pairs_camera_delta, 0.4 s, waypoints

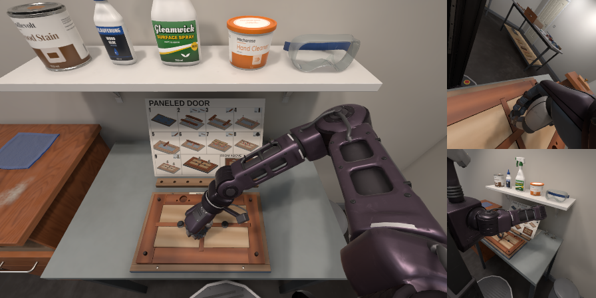R -64 241 528, 0 67 74, -86 38 -34, 8, tips 13 25 105, 20 46 105, 6 46 105, -8 36 47, -18 35 43. Base. Camera 619, 0 -67 -74

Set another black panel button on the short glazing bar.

position x=+0 y=+6 z=+2 rotation rx=-0.2 ry=+0.0 rz=+0.0 grip=-8 thumb thumb_x=+2 thumb_y=+9 thumb_z=-2 index index_x=-1 index_y=-6 index_z=-2 middle middle_x=+0 middle_y=-4 middle_z=-2 ring ring_x=+0 ring_y=+0 ring_z=+0 little little_x=+1 little_y=+0 little_z=+1 | base forward=+0 left=+0 turn_left=+0.0
